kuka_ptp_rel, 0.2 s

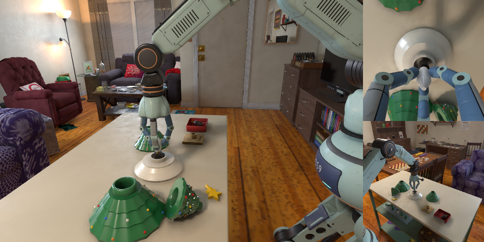R joints -5 38 82 -1 52 -152, 559 52 890, 0 -1 -100, -93 37 0, 19, tips 0 -17 146, 16 9 147, -15 9 147. Torso joints 257. Base. Camera 385 638 1176, 15 -93 -34, -99 -15 -3

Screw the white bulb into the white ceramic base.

PTP_REL {A1 0.13, A2 0.15, A3 -0.10, A4 0.21, A5 0.05, A6 23.15}
GRIP(3.1)
SET_thumb({thumb_x 0.0, thumb_y 5.3, thumb_z -3.1})
SET_index({index_x -6.3, index_y -3.9, index_z -4.1})
SET_middle({middle_x 6.3, middle_y -3.3, middle_z -4.1})
